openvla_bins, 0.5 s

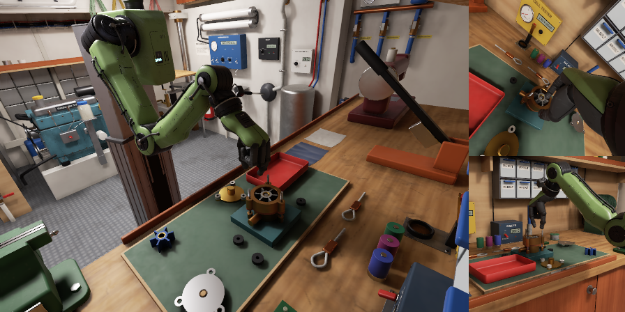R 45 27 560, 2 89 46, 72 30 -62, 17, tips 15 25 125, 15 69 126, 6 44 74, -10 40 66. Camera 1347, -6 -87 -48

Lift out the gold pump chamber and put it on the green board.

148 138 107 125 126 130 45 128 128 128 128 128 128 128 128 128 128 128 128
